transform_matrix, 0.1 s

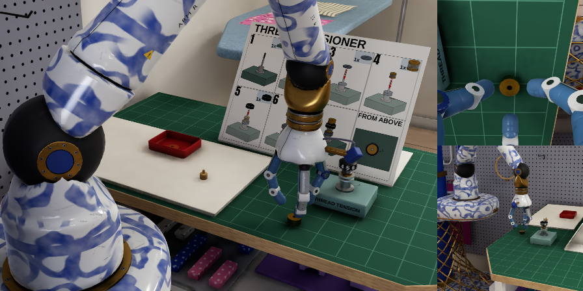R 464 -156 49, 0 0 -100, -87 49 0, 40, tips 0 -27 146, 25 14 147, -24 14 147. Base. Camera -349 -438 551, 80 43 -42, 49 -87 2
matrix: -0.493 -0.870 0.000 0.464 -0.870 0.493 -0.001 -0.156 0.001 0.000 -1.000 0.049; gripper: 0.040; thumb: 0.000 -0.027 0.146; index: 0.025 0.014 0.147; middle: -0.024 0.014 0.147
base: 0.000 0.000 0.000

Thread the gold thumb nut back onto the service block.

matrix: -0.493 -0.870 0.000 0.465 -0.870 0.493 -0.001 -0.155 0.001 -0.001 -1.000 0.038; middle: -0.024 0.015 0.147
